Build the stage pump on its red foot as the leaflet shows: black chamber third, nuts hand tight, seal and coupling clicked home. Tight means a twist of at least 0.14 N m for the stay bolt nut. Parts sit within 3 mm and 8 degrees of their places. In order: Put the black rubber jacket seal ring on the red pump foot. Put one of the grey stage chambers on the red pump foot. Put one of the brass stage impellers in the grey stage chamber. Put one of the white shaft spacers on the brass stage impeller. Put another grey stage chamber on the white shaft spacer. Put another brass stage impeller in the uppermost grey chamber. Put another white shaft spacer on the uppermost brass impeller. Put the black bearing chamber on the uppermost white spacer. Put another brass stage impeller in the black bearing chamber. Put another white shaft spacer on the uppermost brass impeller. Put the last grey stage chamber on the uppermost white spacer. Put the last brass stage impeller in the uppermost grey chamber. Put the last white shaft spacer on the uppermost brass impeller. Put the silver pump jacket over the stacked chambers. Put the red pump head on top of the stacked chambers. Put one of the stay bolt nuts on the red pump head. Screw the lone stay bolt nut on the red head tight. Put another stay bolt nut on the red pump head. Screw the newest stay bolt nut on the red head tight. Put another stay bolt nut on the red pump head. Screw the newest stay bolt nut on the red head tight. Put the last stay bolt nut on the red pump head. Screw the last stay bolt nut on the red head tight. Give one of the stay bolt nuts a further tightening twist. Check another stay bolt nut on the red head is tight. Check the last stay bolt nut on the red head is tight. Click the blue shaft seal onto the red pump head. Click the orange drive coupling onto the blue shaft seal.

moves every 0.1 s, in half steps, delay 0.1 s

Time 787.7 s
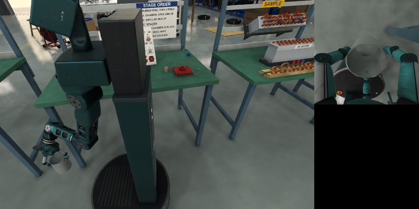C537 R332718403500600500550500587091t500447652i547527652m453527653e402660393

R500486500m530485494e498486500
Rm530485494
Rm531485494
Rm531485494
Rm531485494
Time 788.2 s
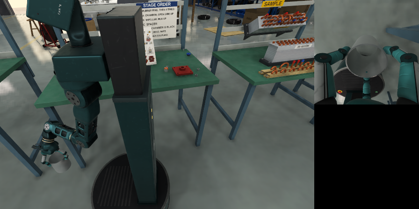C537 R332717403500600500550500587091t500447652i547527652m453527653e401657393

Rm531485493
R500494500m531485493
R500490500m531485493
R500484500m531486493e500486500
R500476500m531486493e500476500
